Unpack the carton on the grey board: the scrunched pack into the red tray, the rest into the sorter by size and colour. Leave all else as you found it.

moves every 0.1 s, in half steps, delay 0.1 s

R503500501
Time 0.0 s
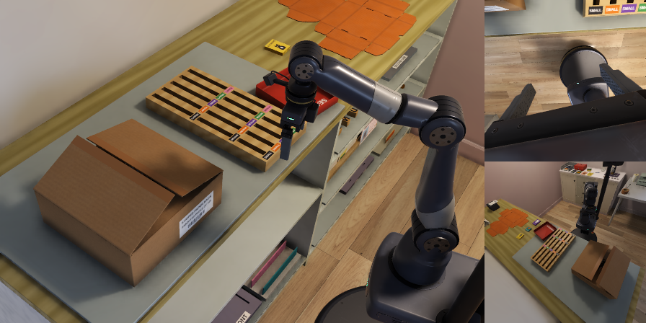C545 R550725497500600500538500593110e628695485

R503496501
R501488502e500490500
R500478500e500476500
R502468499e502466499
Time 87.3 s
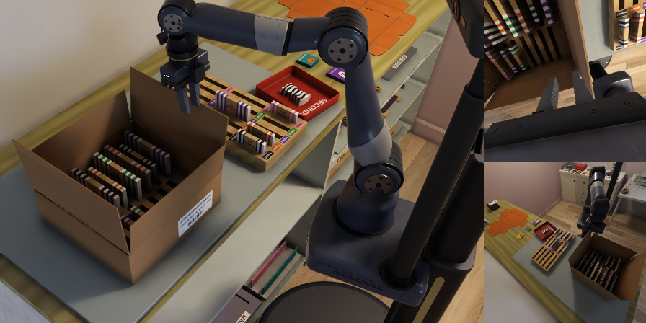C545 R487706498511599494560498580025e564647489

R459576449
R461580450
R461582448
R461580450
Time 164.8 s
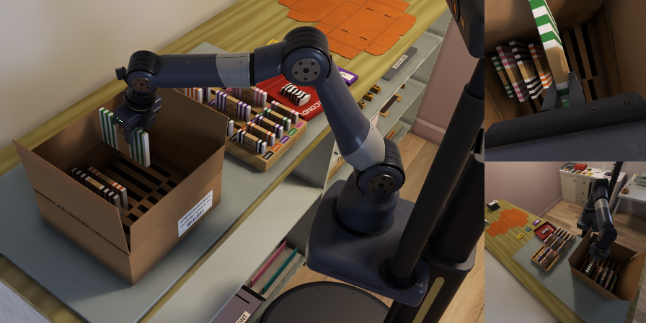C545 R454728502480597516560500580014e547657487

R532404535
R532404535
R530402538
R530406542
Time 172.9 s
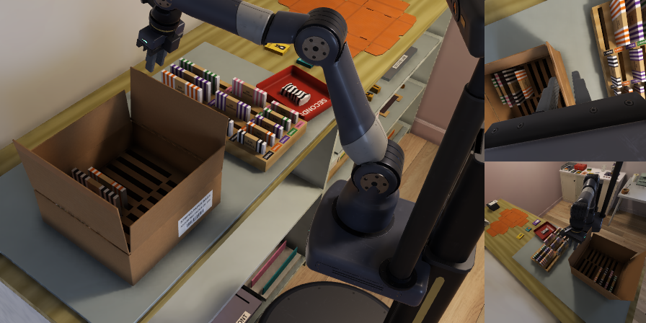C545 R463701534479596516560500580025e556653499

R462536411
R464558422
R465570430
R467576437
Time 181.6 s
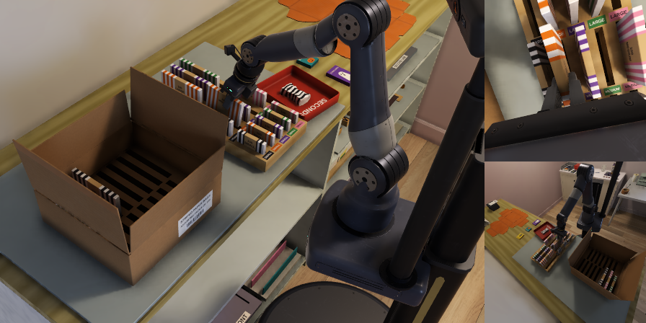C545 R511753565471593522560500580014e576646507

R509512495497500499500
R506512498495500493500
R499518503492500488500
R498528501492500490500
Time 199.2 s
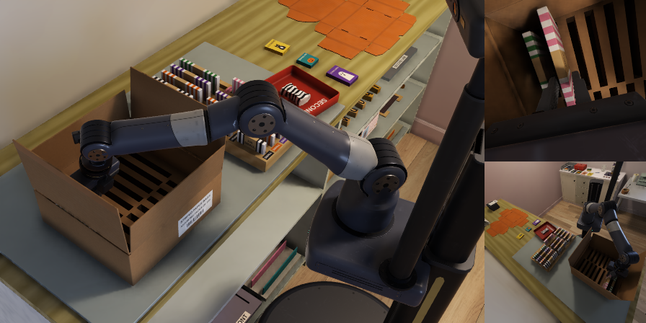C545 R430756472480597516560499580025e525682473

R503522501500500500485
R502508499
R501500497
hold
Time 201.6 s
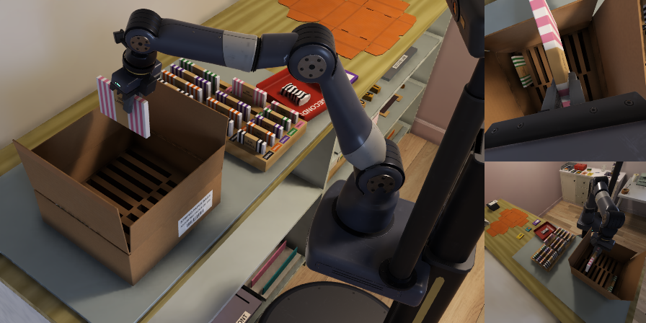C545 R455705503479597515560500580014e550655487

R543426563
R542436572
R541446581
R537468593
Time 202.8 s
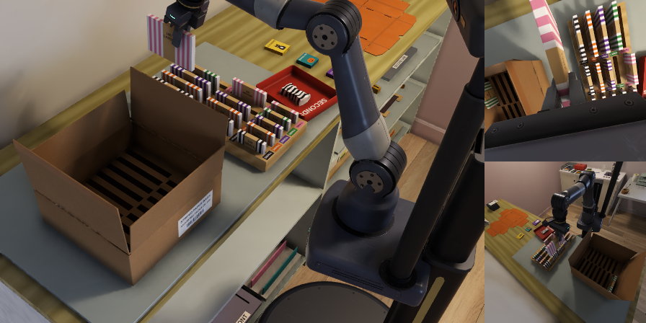C545 R478699560478596517559500580014e563650505

R539548588501500504500
R538546584503500503500
R539546586
R539548586503500501500
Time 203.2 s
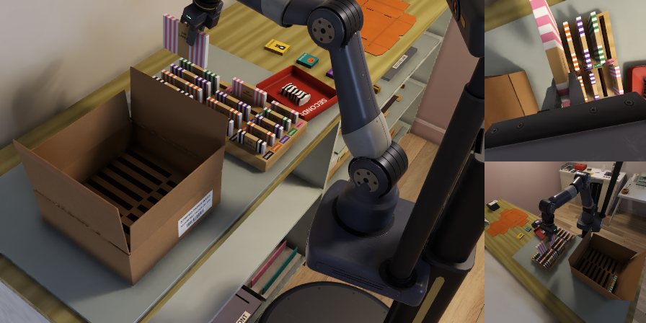C545 R486710579476595518560500580014e565652513

R539546586503500503500
R538546584
R538548584501500504500
R537558580
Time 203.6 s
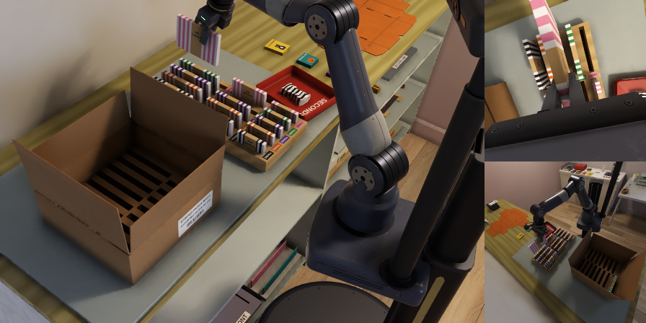C545 R494720598475595519560500580014e565656523

R533568569503500501500
R522582545
R514588521
R509580507
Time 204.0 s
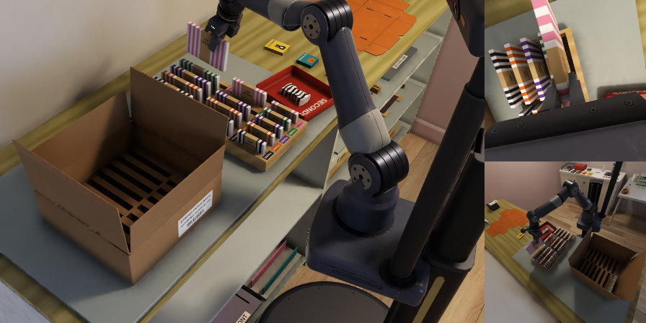C545 R500737611474595519559500580014e564663533

R505556502
R504526499
hold
hold
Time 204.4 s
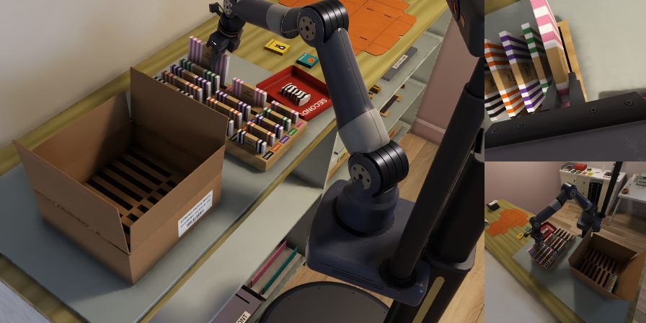C545 R501748612474594520560500580014e563666535

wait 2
R503504501503500501500
R503512503503500503500
R503516503
R503514501
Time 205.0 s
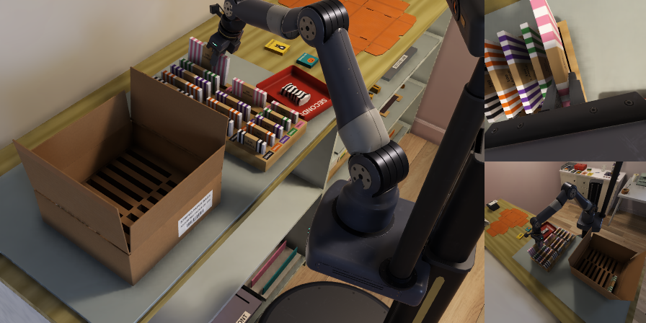C545 R501749612473594521559499580014e563666536

R505512496
R508510493499500498500
R505512496496500495500
R500516500493502492500
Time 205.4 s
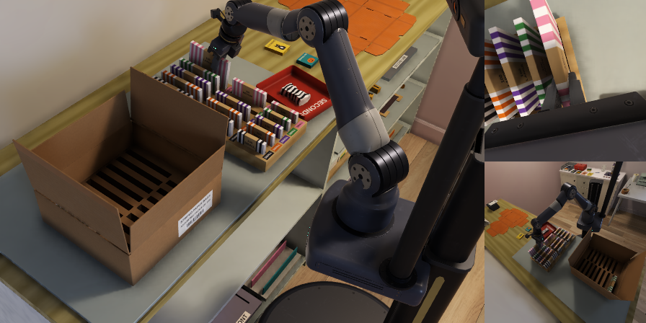C545 R501752612473594521560499580014e563666536

R498526501493500492500
R498530501495500493500
R499528498
R501522497
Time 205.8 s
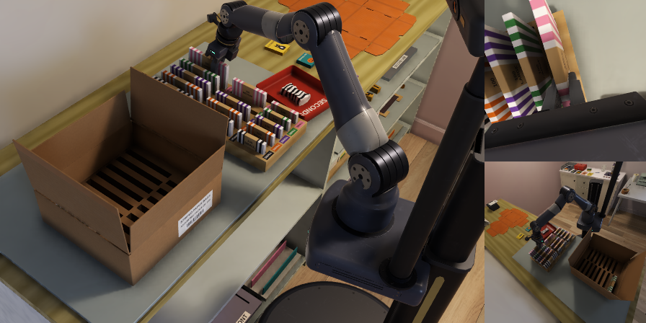C545 R501758613478596517560500580014e560671539

R501512497
hold
hold
hold
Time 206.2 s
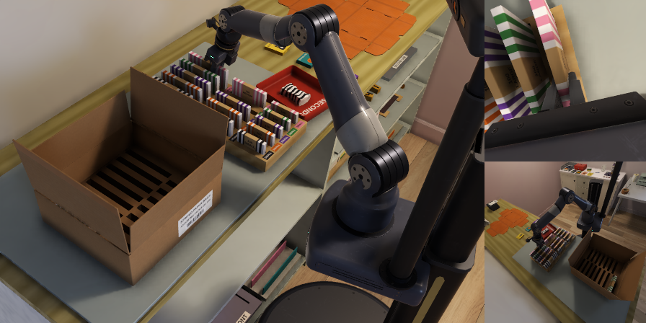C545 R500761613479596517560499580014e559672540

hold
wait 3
R501498497500500500511
hold
hold
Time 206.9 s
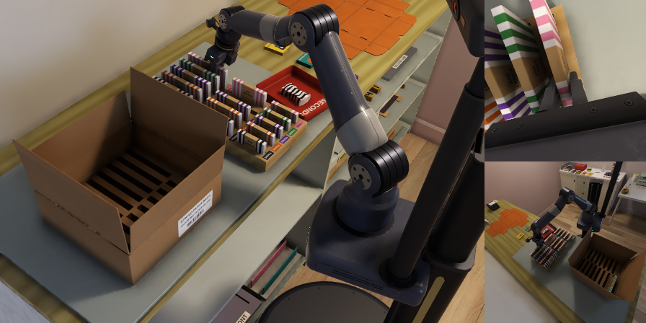C545 R500761613479596517560499580023e559672540

hold
R502484499
R502458499
R500430494
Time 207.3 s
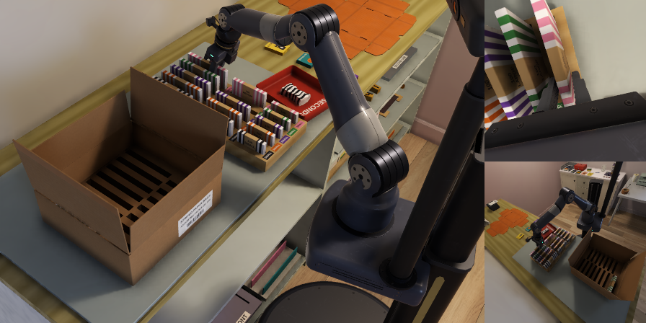C545 R500759613479596517560500580025e559672540

R495408487
R484406467498500501526
R472422438
R462438418498500501500
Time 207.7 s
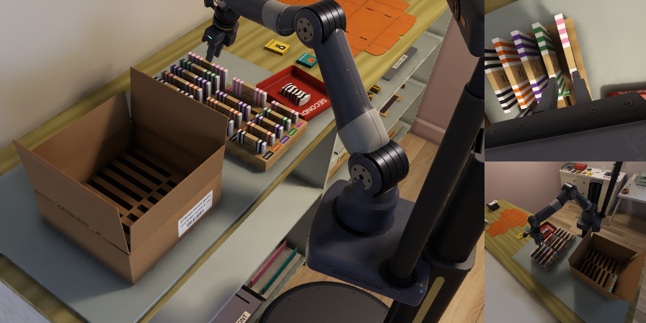C545 R498740608478596516560500580031e561666535

R458444411499500503500
R459448413497500503500
R457446413
R457446413496500501500
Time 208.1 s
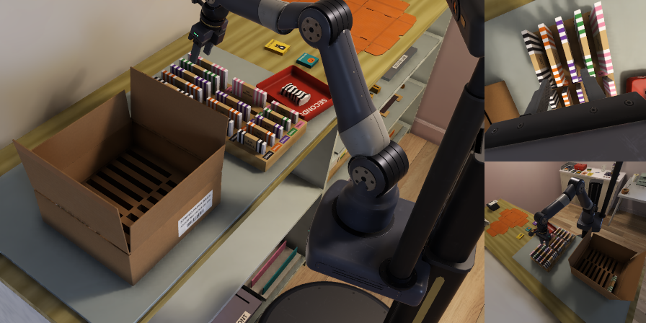C545 R489728588477596515560502580051e562658523

R458446411496500501500
R459446413497500503500
R459446413497498503500
R459446413496498501500
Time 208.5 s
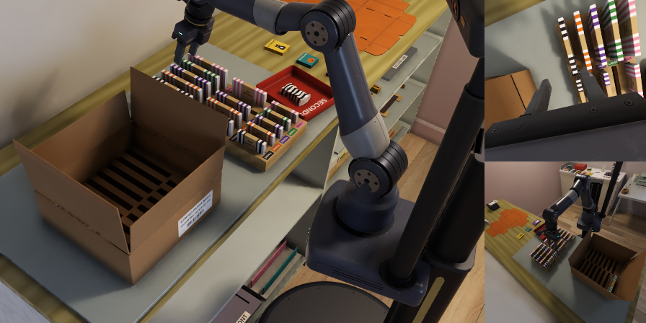C545 R479717569476596513560505580051e561654513

R457448413496500501500
R457448413
R459452413497500503500
R461458408495500504500
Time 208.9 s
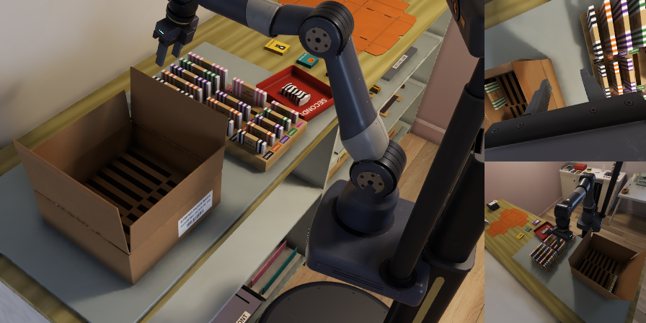C545 R469705549475596511560506580051e559652506

R460468406495500504500
R459484402495500504500
R459504402495500504500
R458524405494498502500
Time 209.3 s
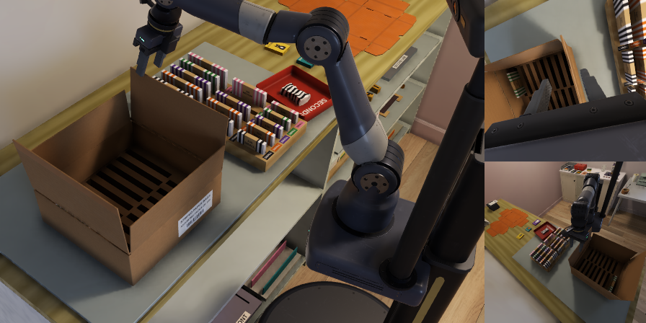C545 R460700528472596508560511579051e557652499

R455542410494498502500
R457556420495500504500
R457564426
R456566431497500503500
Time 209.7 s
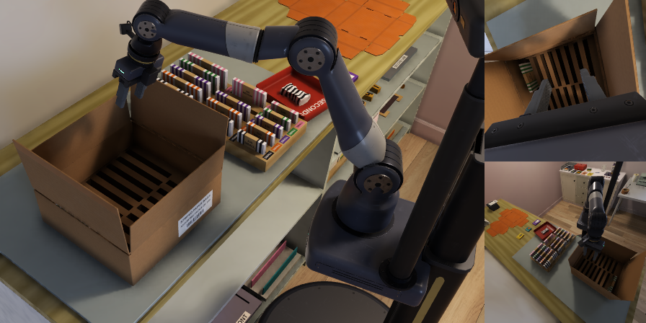C545 R450711509471596505559514579051e551655493

R456570429
R456568429496500501500
R456566431
R456568431497500503500
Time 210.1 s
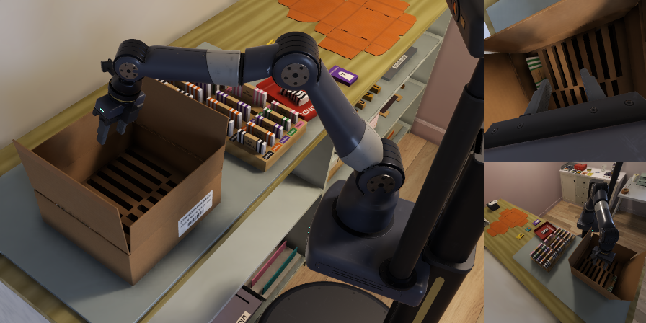C545 R440726493470595503559516579051e543661487

R458568430
R459568432
R458572436499498503500
R464566445
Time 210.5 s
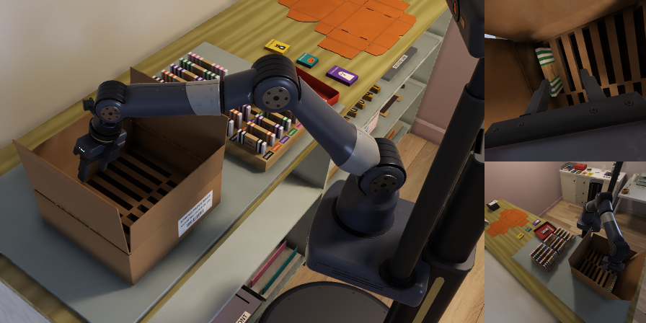C545 R430742478469595502559517579051e533670481

R473552459498500501500
R486530477
R497514492
R503500501499500503500
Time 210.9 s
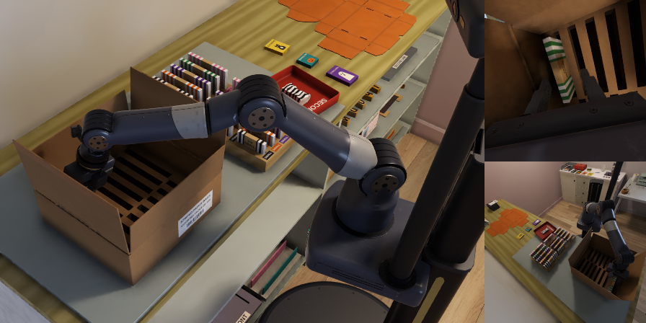C545 R424752470469595501559518579051e525680477

hold
hold
R499522498
R496544495
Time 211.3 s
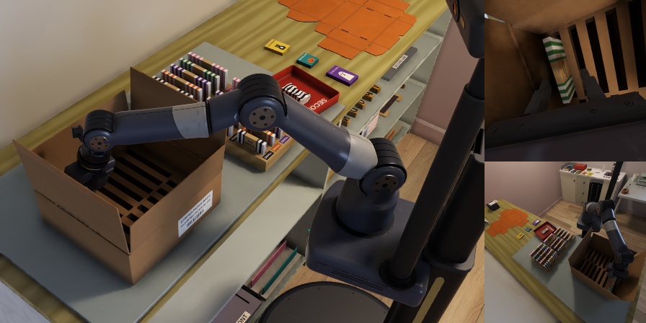C545 R424752470468595501559519579051e526680477

R497552492
R498544494
R501526497
R502508499
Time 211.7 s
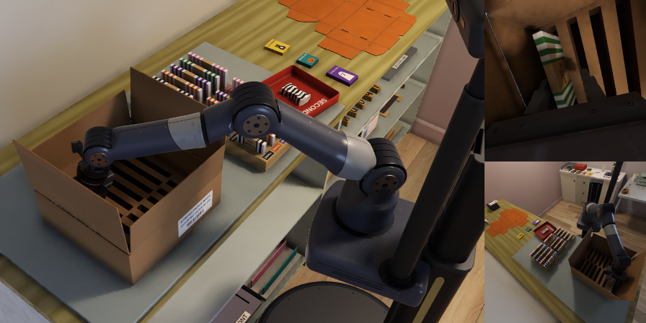C545 R423763468468595501559519579051e523684476

hold
R503498501500500500460
R503498501500500500460
R503498501500500500461
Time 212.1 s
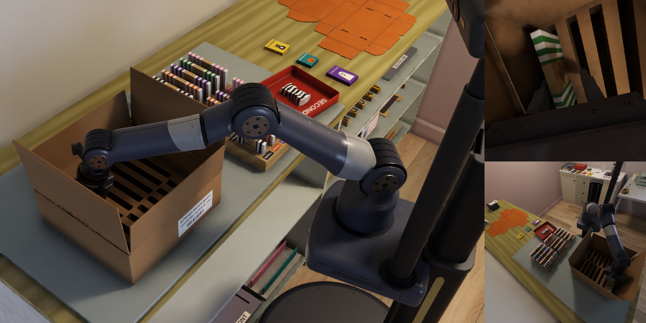C545 R423764468468595501559519579044e523685476

hold
hold
hold
R503498501
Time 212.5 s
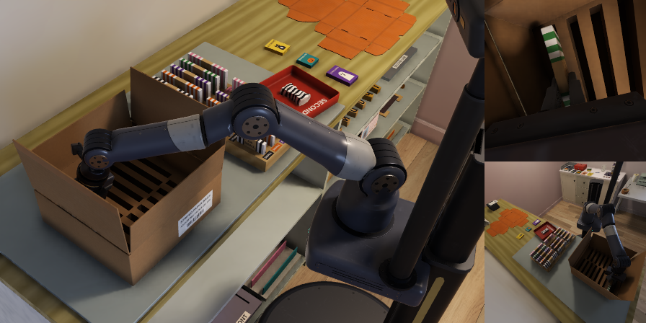C545 R423764468468595501559519579014e522685476

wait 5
R503498503
R504498505
hold
hold
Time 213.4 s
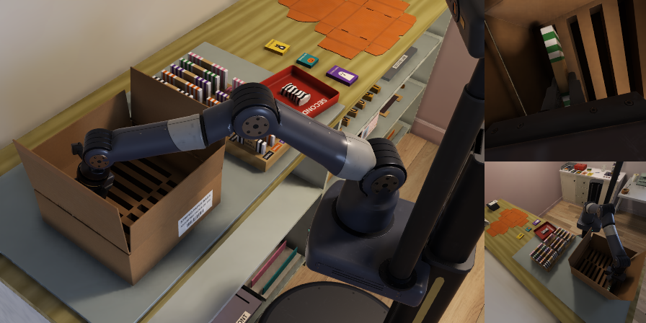C545 R423764468468595501559519579014e523685476

hold
R506474506
R510446511
R521420522
R530410536502500499500
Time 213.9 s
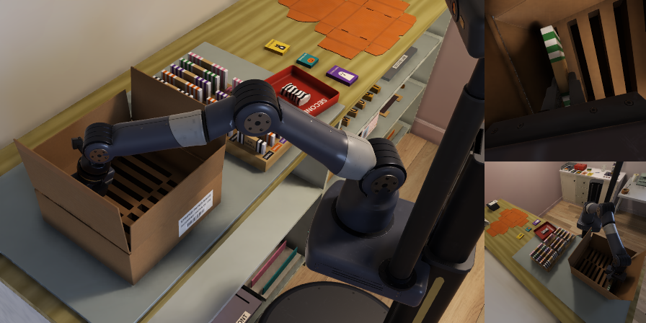C545 R424758470468595501559519579014e524682476

R541408549504500499500
R548416557505500496500
R549420561506500494500
R548420559507500495500
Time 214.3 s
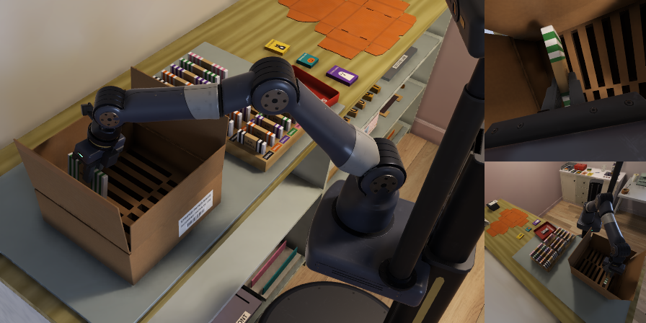C545 R432740480469595503559516579014e533670481

R549418561507500495500
R551418560505500496500
R549420561505500496500
R548420559507500495500
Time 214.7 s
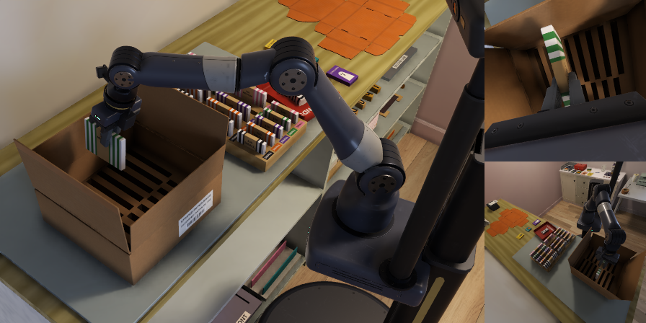C545 R442722493473596507559511580014e542661485

R548422559506500494500
R551420560507502495500
R552420562505500496500
R554422564505500496500
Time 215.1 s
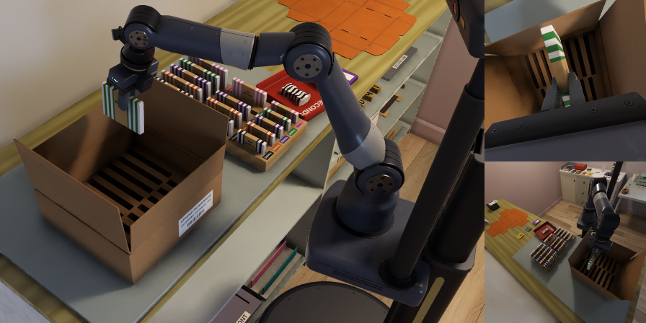C545 R452705506476596512560505580014e550655489

R555434565505500496500
R560444568505500496500
R569464575
R576488577
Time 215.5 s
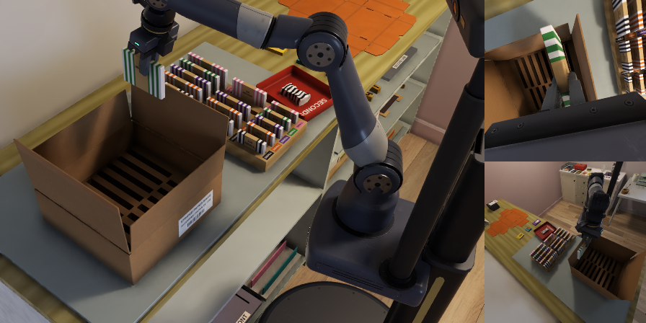C545 R464691520479597515560501580014e557651493

R575512575
R574528571503500501500
R571540570
R571548568503500503500
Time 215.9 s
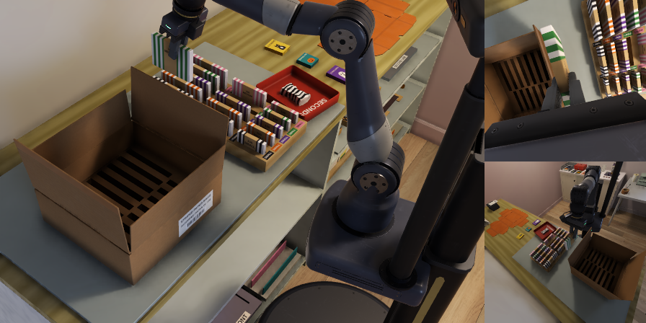C545 R479692537478596516560500580014e570646496

R568552567
R568554567503502503500
R565554564503500503500
R566554566503500503500
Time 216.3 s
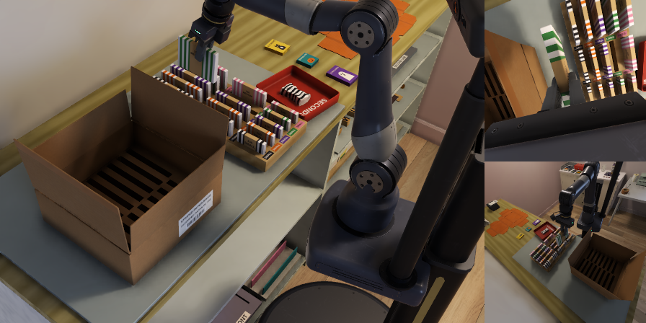C545 R494704552476596517560500580014e579643497

R566554568
R566554566503500503500
R568554565503500503500
R564554562
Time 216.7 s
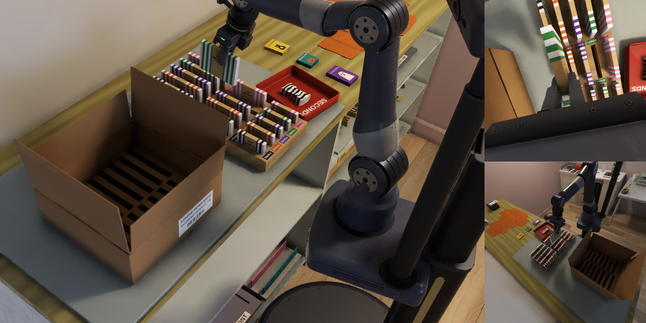C545 R508716566474595519560500580014e584642499

R561562559503500501500
R553572553503500503500
R536586536
R519592519
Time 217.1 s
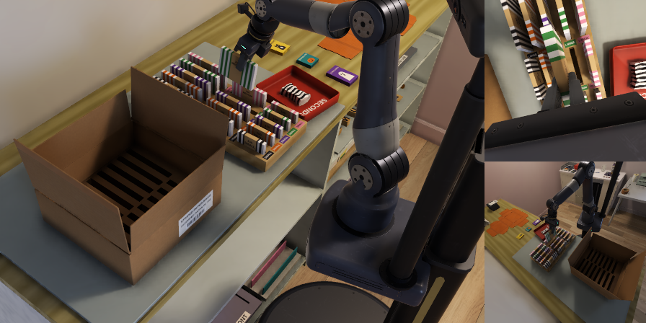C545 R521730579472594520559500580014e584643505

R509578507
R505558502
R502530499
R502508499
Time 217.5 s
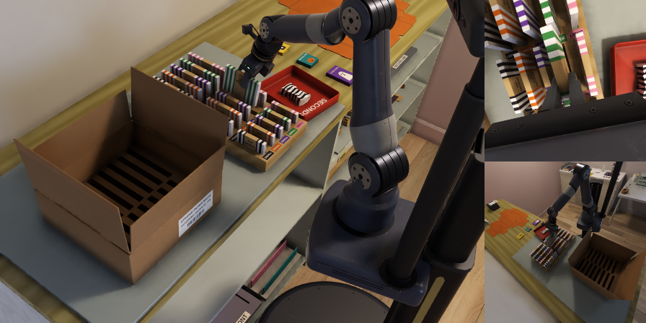C545 R524748582472594521560500580014e581646513

hold
hold
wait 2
R499498498
hold
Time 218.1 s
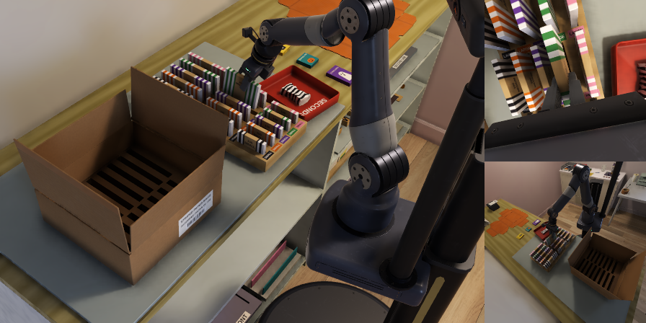C545 R524749582472594521560500580014e580647513

R499498498
hold
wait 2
R504508499502500499500
R506518498504500499500
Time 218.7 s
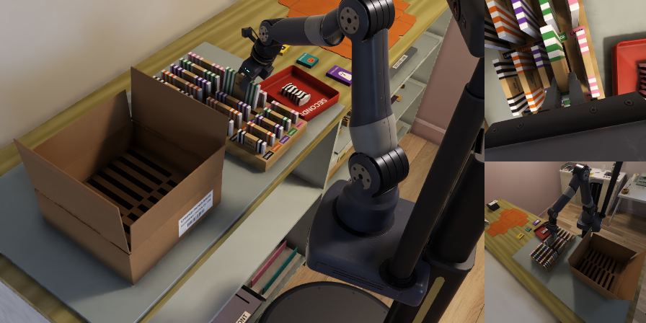C545 R523749582472594521560500580014e580647513

R506520498
R504518499
R506514498
R507512495499500498500
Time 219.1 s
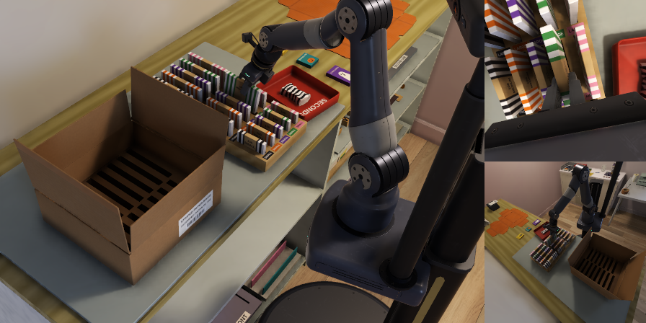C545 R524753582473594522560498580014e579647514

R503514497495500493500
R498518501492500488500
R498526501492500488500
R500532500
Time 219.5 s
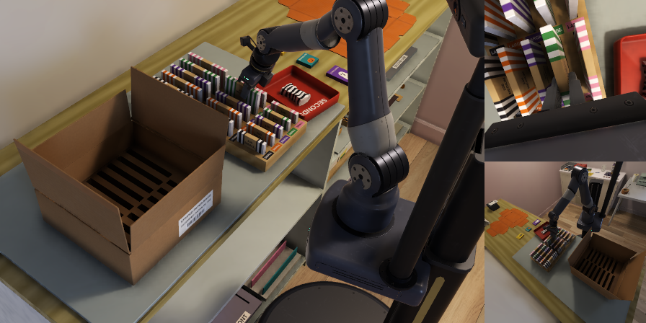C545 R524756582477595520560498580014e577649516

R500530500497500497500
R500522500
R502512499
hold
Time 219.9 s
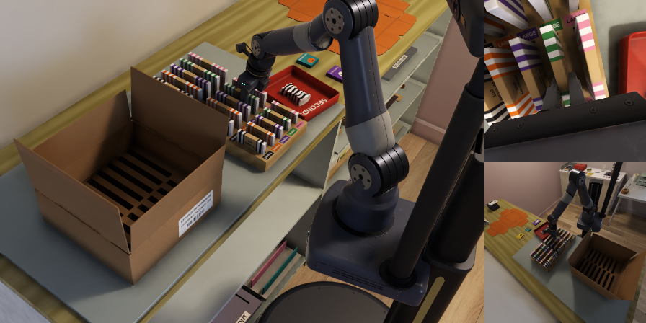C545 R524763582480597517560498580014e574652521

hold
hold
R501500497500500500511
hold
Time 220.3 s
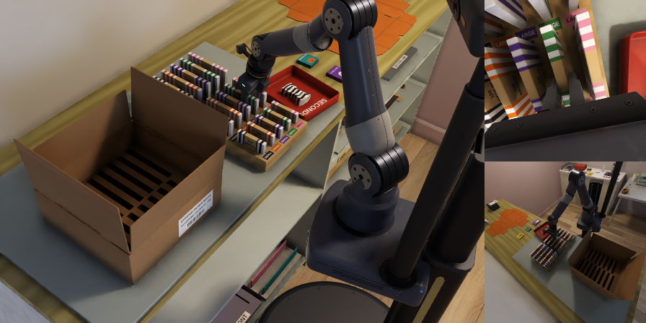C545 R524763582480596517560498580014e574652521

hold
R500498500
R500486500
R500464500
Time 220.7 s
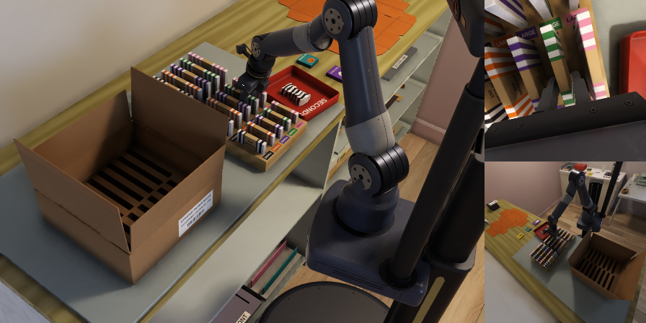C545 R524763582480596517560498580025e574652521

R502436499
R504412499
R516406490497500497540
R534408475494500494540
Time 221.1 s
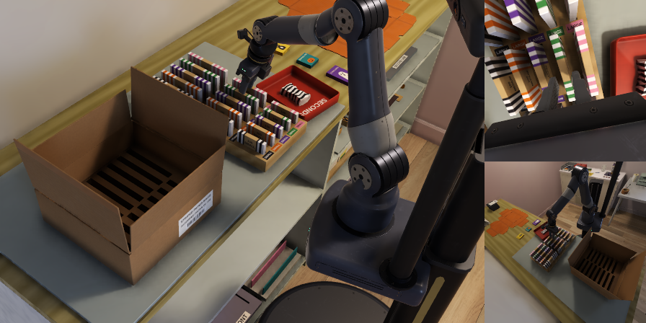C545 R524748582480597517560498580025e578648515

R549418464492500490540
R559424456490500489540
R560426453490500489540
R561430455490500489540
